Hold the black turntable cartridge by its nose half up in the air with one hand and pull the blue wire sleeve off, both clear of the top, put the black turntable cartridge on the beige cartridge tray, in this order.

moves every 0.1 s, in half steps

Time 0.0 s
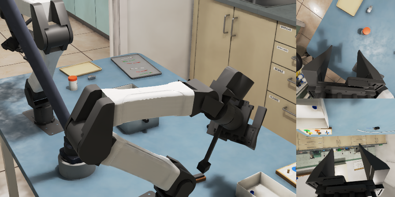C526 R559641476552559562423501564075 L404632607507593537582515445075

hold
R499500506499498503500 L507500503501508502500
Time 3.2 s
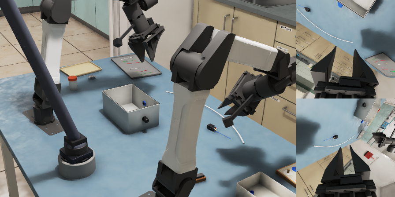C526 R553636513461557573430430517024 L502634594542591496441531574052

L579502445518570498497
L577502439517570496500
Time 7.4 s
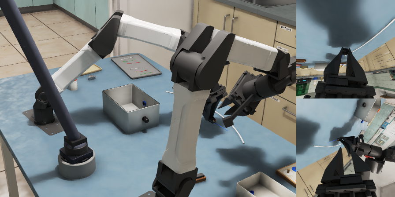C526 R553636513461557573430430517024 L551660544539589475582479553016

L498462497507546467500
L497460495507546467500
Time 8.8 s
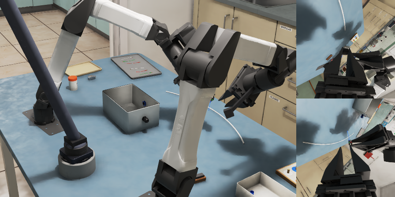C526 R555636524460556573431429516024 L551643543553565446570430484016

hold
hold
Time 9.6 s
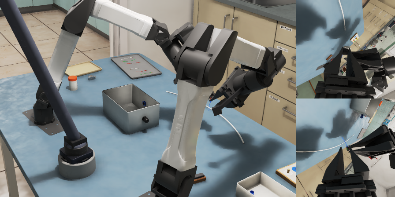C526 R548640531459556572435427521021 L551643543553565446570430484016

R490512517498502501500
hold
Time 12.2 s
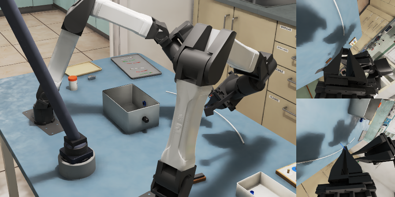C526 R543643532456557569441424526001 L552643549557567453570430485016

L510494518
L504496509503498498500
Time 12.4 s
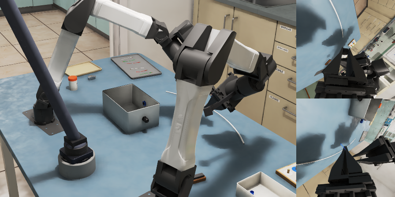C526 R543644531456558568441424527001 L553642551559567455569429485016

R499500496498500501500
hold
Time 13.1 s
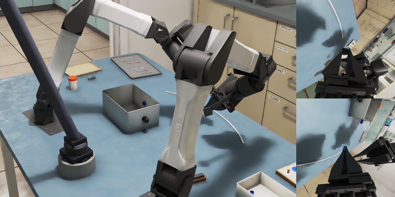C526 R543644530456559568442424528001 L552642553560567456570429487016

R499500496499496496500 L452480568492464513500
R499502491502490492500 L433478586488454515500
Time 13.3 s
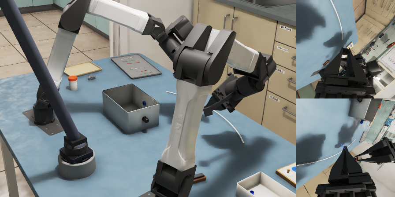C526 R543644530456559568441424527001 L549640558562568461573432496016

R499502488504486488500 L420476600486446519500
R499504488504482485500 L412474605485440520500
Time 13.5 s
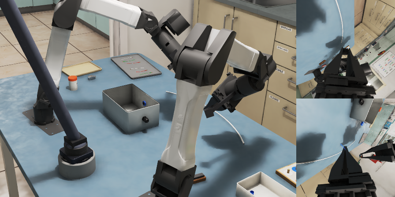C526 R542644529455559566437426524001 L542637567564570469576436511016

R499504488502478482500 L402480609482438519500
R501506490503474479500 L398488610481436518500
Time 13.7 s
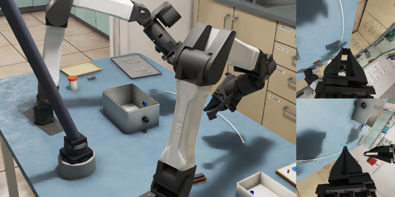C526 R542644528454561564432429518001 L533635578565572478575441530016

R504510492504472478500 L395496602481438518500
R508514497505470475500 L392500597482436517500
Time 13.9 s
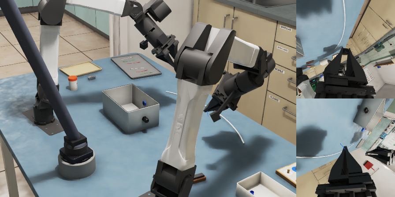C526 R543645528452563561426434511001 L524635588565575487570448548016

R511516502504468473500 L388500592481436515500
R512518507505466472500 L387498590480436513500
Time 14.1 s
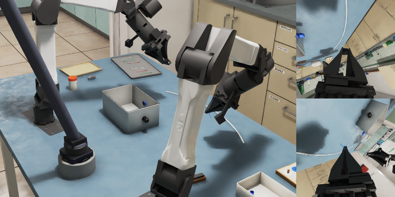C526 R543646528452566557420440502001 L513634596563577496560454565016

R513520508505466472500 L392500590481438511500
R514520510505464472500 L392504590481436511500
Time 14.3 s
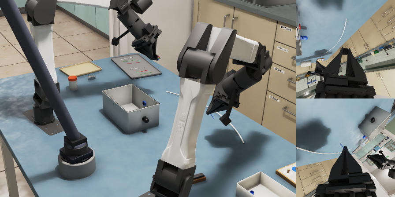C526 R544647528452568555416446494001 L506634603562579502551459576016

R515518512504464473500 L391504588480436509500
R516518513504466473500 L388502588480436509500
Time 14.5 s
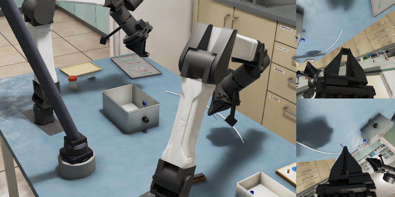C526 R546649530452572549413456480001 L493635613557581511530467589016

R516518513505466472500 L387496586481436508500
R516518513505466472500 L388494585480436506500
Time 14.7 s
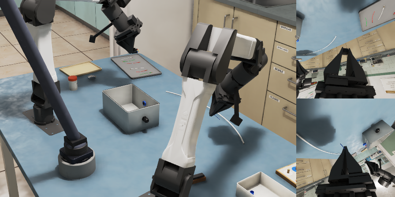C526 R547651531453576546412464470001 L483634622552583517512473596016

R518518512505466472500 L389502582482436505500
R519518511505466472500 L387512579481434503500
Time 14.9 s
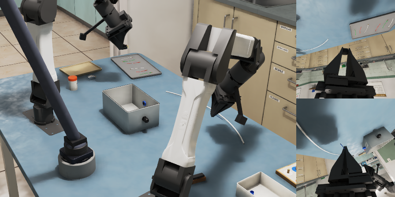C526 R549652533455579543413472460001 L472634629547585522492479597016

R518520509505464472500 L384520575481434503500
R517522508504466473500 L383526574482434502500
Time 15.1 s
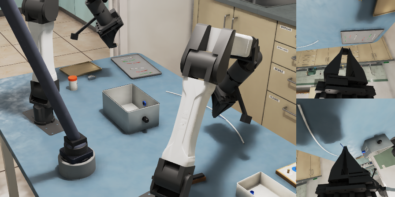C526 R551654534458582539416481449001 L462636637541587527471485594016

R517526508503468476500 L384540571482436502500
R516534509503472476500 L384556571484436501500
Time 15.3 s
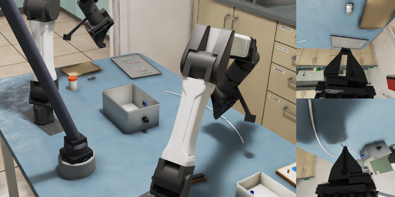C526 R552656535460584536420488441001 L451639643535589530452489587016

R513542508504476481500 L389570568486436500500
R508548509503480483500 L393578563486438500500
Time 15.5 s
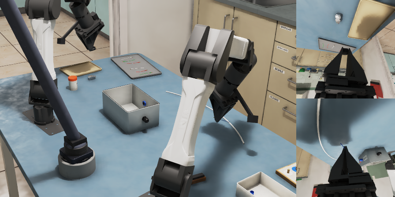C526 R553659535463586535424493436001 L443644648530590531439493579016

R507548507502486489500 L410588553487448499500
R504542507502490492500 L431590541492460498500
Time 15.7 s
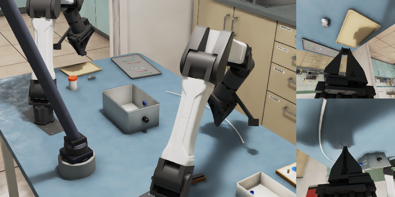C526 R554664536465587534428498431001 L431653655523592532423497563016

R503532505501494494500 L457580526496474501500
R502522503 L477562513497486499500
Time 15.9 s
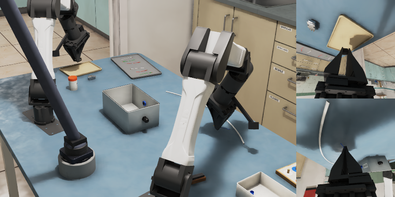C526 R554667537466588533429499429001 L427659657521592533418498557016

R503514501501498497500 L490538507498492501500
R503508501 L495518503500496500500
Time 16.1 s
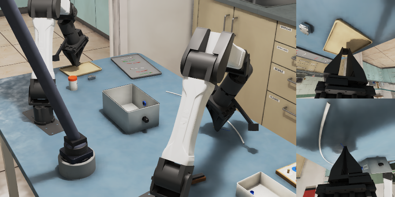C526 R554668537466588533430500429001 L425665658519593532416499554016

R501504502499498498500
hold
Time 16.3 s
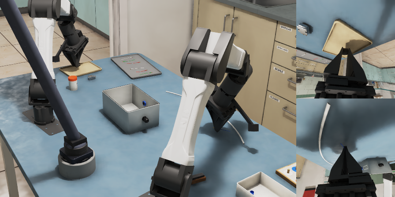C526 R554669537466588533430500429001 L425666658519592533415499553016

L501502502
R502502499
L501506502
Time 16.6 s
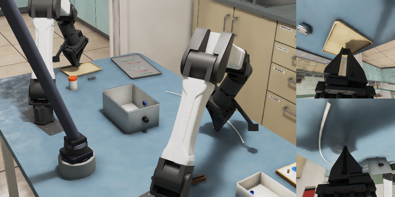C526 R554669537466588533430500429001 L425666658519593533415499553016

L502510503
L501512502
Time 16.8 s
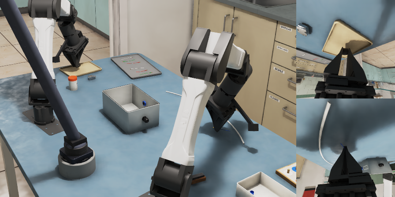C526 R554669537466588533430500429001 L425666658519593533415499553016

L501512502
L501514502498500501500
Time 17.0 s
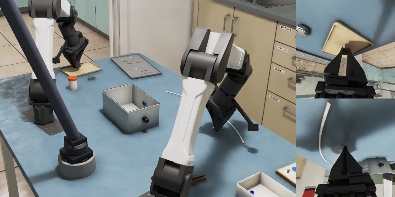C526 R554669537466588533430500429001 L425667658519593533415499553016

L501514502
L501514502
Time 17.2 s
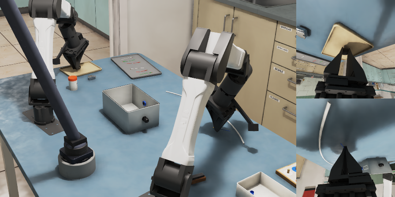C526 R554669537466588533430500429001 L426669658519593532415499553016

L499514503
L499514503
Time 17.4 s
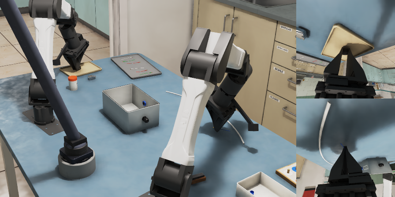C526 R554669537466588533430500429001 L426670658519593532415499553016

R500500500500500500500 L500500500
L501498502
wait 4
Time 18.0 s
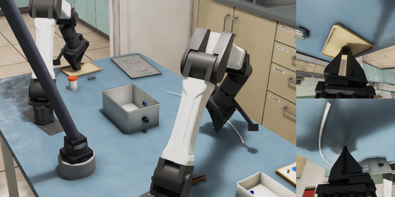C526 R554669537466588533430500429001 L426670658519593532416499554016

R500506500 L498500501500498500510
R500512500500500500512 L498498501500498500509
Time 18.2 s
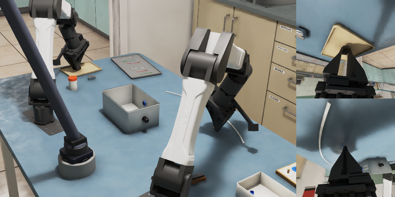C526 R554669537466588533430500429001 L426669658519593532415499553018

L500498500
hold
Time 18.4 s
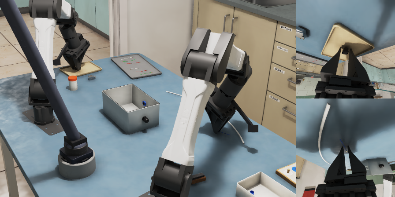C526 R554670537466588533430500429013 L426669658519593532415499553025

hold
R500502500 L499496498
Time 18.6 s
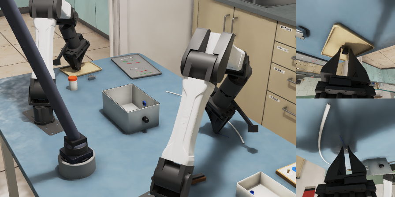C526 R554670537466588533430500429013 L426669658519593532415499553025

R503494498 L498486497
R507482493500500500503 L496472493500500500507
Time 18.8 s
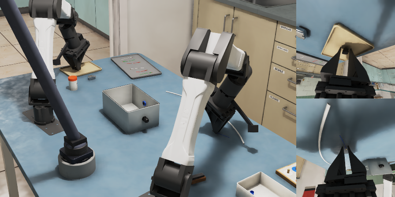C526 R554669537466588533430500429013 L426669658519593532415499553025

R511462488 L492454488
R516442484500500500509 L490438485500500500515
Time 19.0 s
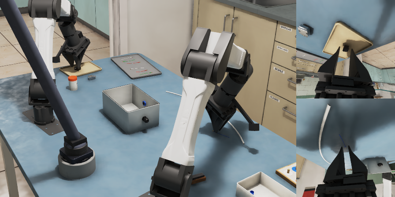C526 R555668536466588533430499429016 L425666658519593532415499553032

R520428479 L488424479
R520422477502498499510 L488416475500500500510
